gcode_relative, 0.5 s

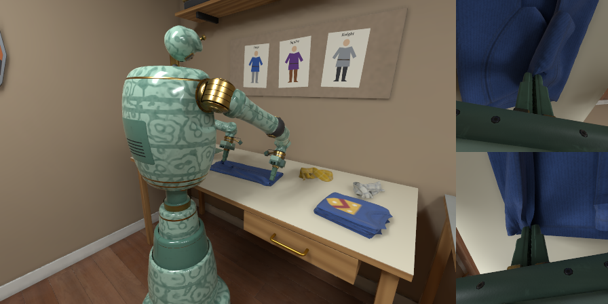R 463 -240 830, -47 0 -88, 88 11 -47, 2. L 480 130 855, -35 0 -94, -94 -5 35, 2. Base. Camera -534 -789 1320, 72 63 -29, 66 -75 -1

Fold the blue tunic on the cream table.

T1 G91 G1 X4.3 Y0.2 Z-7.2 A-0.1 B2.0 C0.2 S2.8
T2 G91 G1 X10.2 Y1.3 Z-22.1 A-0.2 B1.3 C-0.6 S0.3
